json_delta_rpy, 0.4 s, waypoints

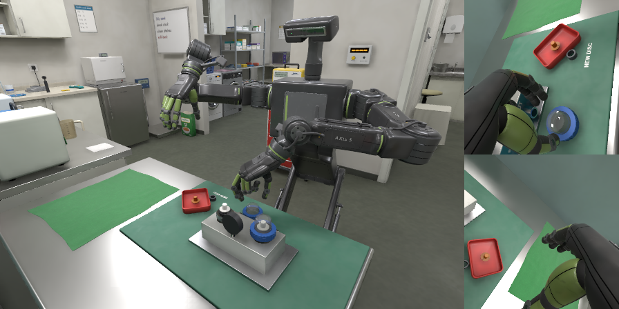R 494 -256 1078, 0 0 -100, 100 0 0, 96, tips 15 -12 123, 21 106 124, 4 106 125, -13 107 122, -28 104 102. L 518 -6 899, 0 0 -100, -53 85 0, 50, tips 15 -14 124, 24 -80 125, 7 -79 125, -10 -40 66, -21 -39 59. Camera 1070 269 1289, -78 -48 -39, -52 85 -2

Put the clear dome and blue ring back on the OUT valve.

{"right": {"position": {"x": -0.2, "y": 0.2, "z": 0.4}, "rotation": {"roll": -0.1, "pitch": -0.1, "yaw": 0.0}}, "left": {"position": {"x": -0.6, "y": -1.0, "z": -36.2}, "rotation": {"roll": 0.5, "pitch": 0.3, "yaw": 0.5}, "thumb": {"thumb_x": 0.1, "thumb_y": 0.2, "thumb_z": 0.0}, "index": {"index_x": 0.0, "index_y": -0.2, "index_z": 0.0}, "middle": {"middle_x": 0.0, "middle_y": -0.1, "middle_z": 0.0}, "ring": {"ring_x": 0.0, "ring_y": -0.2, "ring_z": -0.7}, "little": {"little_x": 0.3, "little_y": 0.0, "little_z": 0.0}}}
